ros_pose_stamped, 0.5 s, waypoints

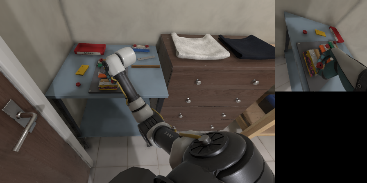R 578 -307 59, 0 -1 -100, 100 5 0, 17, tips 16 30 124, 24 62 125, 6 62 125, -10 42 56, -22 41 51. Base. Head -39 44. Camera 86 -56 556, 51 -45 -73, -63 -77 4
pose: {position: {x: 0.5782, y: -0.3074, z: 0.0585}, orientation: {x: 0.690, y: 0.724, z: -0.006, w: 0.003}}
gripper: {position: 0.0175}
thumb: {thumb_x: 0.0162, thumb_y: 0.0295, thumb_z: 0.1237}
index: {index_x: 0.0242, index_y: 0.0619, index_z: 0.1249}
middle: {middle_x: 0.0056, middle_y: 0.0620, middle_z: 0.1246}
ring: {ring_x: -0.0101, ring_y: 0.0423, ring_z: 0.0562}
little: {little_x: -0.0218, little_y: 0.0411, little_z: 0.0512}
base: {forward: 0.0000, left: 0.0000, turn_left: 0.000}
head: {pan: -0.688, tilt: 0.771}

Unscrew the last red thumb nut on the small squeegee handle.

pose: {position: {x: 0.5781, y: -0.3075, z: 0.0585}, orientation: {x: 0.226, y: 0.974, z: -0.004, w: -0.001}}
gripper: {position: 0.0029}
thumb: {thumb_x: 0.0163, thumb_y: 0.0466, thumb_z: 0.1186}
index: {index_x: 0.0225, index_y: 0.0526, index_z: 0.1219}
middle: {middle_x: 0.0053, middle_y: 0.0541, middle_z: 0.1215}
ring: {ring_x: -0.0102, ring_y: 0.0428, ring_z: 0.0560}
little: {little_x: -0.0215, little_y: 0.0412, little_z: 0.0510}
base: {forward: 0.0003, left: -0.0003, turn_left: 0.000}
head: {pan: -0.686, tilt: 0.772}
